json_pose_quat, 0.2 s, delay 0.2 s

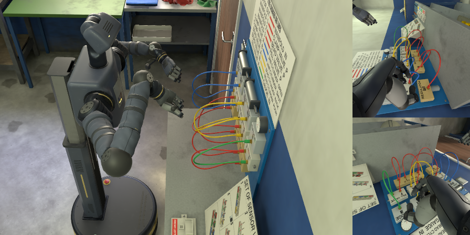R 411 -229 1273, 82 -37 -43, -4 72 -69, 10, tips 17 29 107, 17 65 108, 7 43 74, -10 40 66, -22 39 59. L 393 300 1053, 81 -9 -57, -1 98 -17, 10, tips 17 -29 106, 17 -65 108, 6 -44 74, -10 -40 66, -21 -38 60. Base. Camera 407 -1213 2197, -2 73 -68, 100 4 1
{"right": {"position": [0.411, -0.229, 1.273], "rotation": [0.425, -0.191, 0.825, -0.321], "gripper": 0.010, "thumb": [0.017, 0.029, 0.107], "index": [0.017, 0.065, 0.108], "middle": [0.007, 0.043, 0.074], "ring": [-0.010, 0.040, 0.066], "little": [-0.022, 0.039, 0.059]}, "left": {"position": [0.393, 0.300, 1.053], "rotation": [0.455, -0.045, 0.886, -0.074], "gripper": 0.010, "thumb": [0.017, -0.029, 0.106], "index": [0.017, -0.065, 0.108], "middle": [0.006, -0.044, 0.074], "ring": [-0.010, -0.040, 0.066], "little": [-0.021, -0.038, 0.060]}, "base": [0.000, 0.000, 0.000]}

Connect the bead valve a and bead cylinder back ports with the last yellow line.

{"done": true}
